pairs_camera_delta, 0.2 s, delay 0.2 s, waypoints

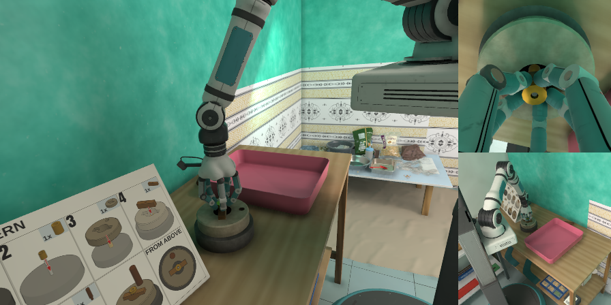R -22 142 740, 9 94 34, 88 -23 42, 22, tips 0 -19 146, 16 -10 146, 12 14 145, -6 19 145, -19 -5 146. Base. Camera 489, -10 -93 -34

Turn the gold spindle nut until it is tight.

position x=+1 y=+0 z=-1 rotation rx=+0.0 ry=+0.4 rz=+0.1 grip=+11 thumb thumb_x=+0 thumb_y=-8 thumb_z=+0 index index_x=+8 index_y=-1 index_z=+0 middle middle_x=+4 middle_y=+6 middle_z=+0 ring ring_x=-7 ring_y=+5 ring_z=+0 little little_x=-6 little_y=-4 little_z=+0 | base forward=-1 left=+0 turn_left=+0.0
